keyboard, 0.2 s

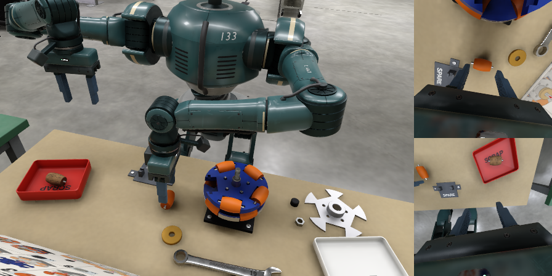R -298 349 602, 0 100 0, -100 0 8, 58. L -76 511 458, -1 100 -5, -16 -5 -99, 58. Base. Camera 1369, 3 61 79, 100 -5 0

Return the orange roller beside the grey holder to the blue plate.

L> d1 f16 w1 k1
